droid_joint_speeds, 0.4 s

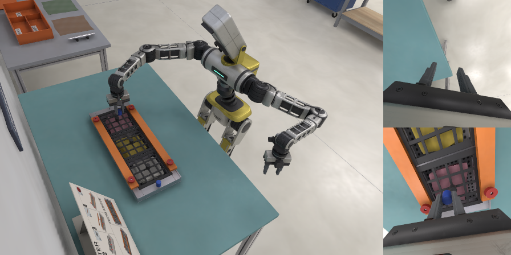R joints 87 34 -87 60 87 -90 -52, 574 -261 115, 0 0 -100, 98 -21 0, 23. L joints 99 115 -92 117 -94 95 50, 239 524 152, 5 7 -100, -75 66 0, 50. Torso joints 446. Base. Camera 1123 807 1267, -50 -47 -73, -75 65 9

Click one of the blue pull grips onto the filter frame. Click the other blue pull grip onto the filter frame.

[-0.07, 0.16, 0.04, -0.14, -0.03, 0.04, -0.39, 0.91, 0.00, 0.00, 0.00, 0.00, 0.00, 0.00, 0.00, 0.55, 0.000, 0.000, 0.000, 0.000]
